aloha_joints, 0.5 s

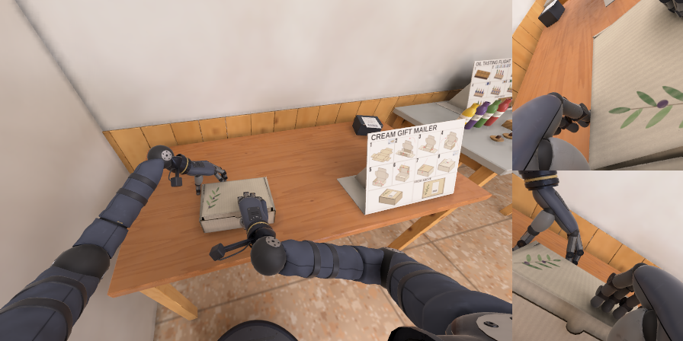R joints 32 26 -72 128 -23 -88 75, 458 -15 877, 47 13 -87, 88 1 48, 45, tips 15 17 125, 21 76 126, 4 79 126, -12 77 121, -27 78 109. L joints 48 21 -37 71 71 -73 -47, 620 95 837, 3 -9 -100, -32 94 -9, 94, tips 15 8 124, 21 -99 126, 4 -102 125, -12 -102 122, -28 -102 104. Torso joints 664. Base. Head -8 44. Camera 131 -11 1379, 71 -10 -70, -14 -99 0
[0.837, 0.367, -0.640, 1.242, 1.242, -1.280, -0.824, 0.98, 0.015, 0.008, 0.124, 0.021, -0.099, 0.126, 0.004, -0.102, 0.125, -0.012, -0.102, 0.122, -0.028, -0.102, 0.104, 0.556, 0.452, -1.257, 2.242, -0.398, -1.528, 1.302, 0.47, 0.015, 0.017, 0.125, 0.021, 0.076, 0.126, 0.004, 0.079, 0.126, -0.012, 0.077, 0.121, -0.027, 0.078, 0.109, 0.664, 0.000, 0.000, 0.000, -0.138, 0.768]

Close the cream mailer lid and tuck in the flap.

[0.837, 0.368, -0.640, 1.243, 1.242, -1.280, -0.825, 0.99, 0.015, 0.009, 0.125, 0.021, -0.103, 0.125, 0.004, -0.102, 0.125, -0.012, -0.103, 0.122, -0.028, -0.102, 0.104, 0.602, 0.385, -1.179, 2.200, -0.141, -1.665, 1.217, 0.44, 0.015, 0.017, 0.125, 0.021, 0.076, 0.126, 0.004, 0.074, 0.125, -0.012, 0.077, 0.121, -0.027, 0.078, 0.109, 0.664, 0.000, 0.000, 0.000, -0.139, 0.768]
